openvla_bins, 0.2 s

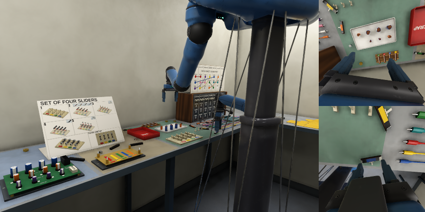R 424 161 1445, -3 99 15, 51 -12 85, 54. L 82 -45 1555, -2 99 15, -92 4 -38, 94. Base. Camera 408, 2 -99 -15

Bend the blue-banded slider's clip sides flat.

127 136 129 128 128 127 138 128 128 128 128 128 128 255 128 128 128
